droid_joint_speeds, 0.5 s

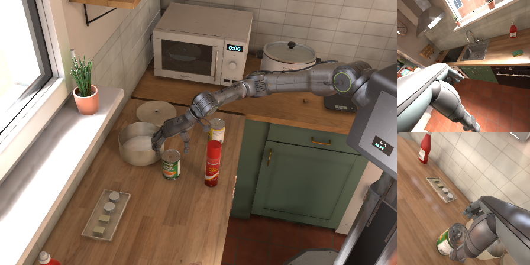R joints 5 59 106 35 -69 40, 581 -613 146, 8 -4 -100, 92 -38 9, 97, tips 18 -2 148, 25 113 150, 5 112 149, -15 114 145, -33 115 127. L joints 23 136 124 119 -54 37, 442 405 599, 0 0 -100, -100 0 0, 114, tips 18 13 147, 25 -124 148, 5 -124 149, -15 -125 145, -33 -123 122. Torso joints 904. Camera 1154 352 1203, -45 -62 -65, -83 56 4

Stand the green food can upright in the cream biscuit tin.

[-0.04, -0.15, -0.15, -0.08, 0.14, -0.14, 0.15, 0.000, 0.000, 0.000, 0.000, 0.000, 0.000, 0.000, 0.000, 0.000, 0.000, 0.000, 0.000, 0.000, 0.000, 0.000, 0.00, 0.00, 0.00, 0.00, 0.00, 0.00, 0.00, 0.000, 0.000, 0.000, 0.000, 0.000, 0.000, 0.000, 0.000, 0.000, 0.000, 0.000, 0.000, 0.000, 0.000, 0.000, 0.000]
